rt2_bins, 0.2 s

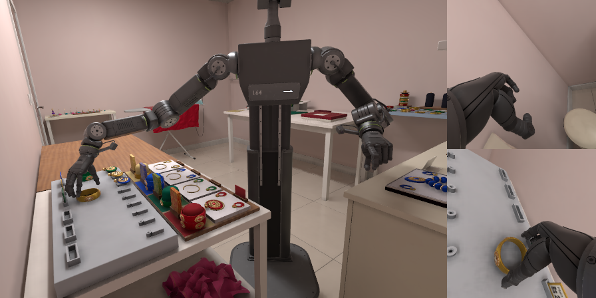R 376 -663 36, -1 0 -100, 99 -15 -1, 81, tips 13 -11 103, 17 87 105, 4 89 105, -10 90 102, -24 88 86. L 454 230 124, 37 -6 -93, -91 16 -37, 32, tips 13 -9 91, 13 -70 92, 6 -37 62, -8 -34 55, -18 -33 49. Base. Camera 1123 -86 378, -96 -12 -27, -11 99 -5

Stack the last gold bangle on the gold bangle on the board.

0 127 128 118 128 128 128 32 128 136 129 128 123 129 128 123 128 128 123 128 128 125 130 128 128 128 128 128 128 156 128 128 128 128 128 128 128 128 128 128 128 128 128 128 128 128 128 128
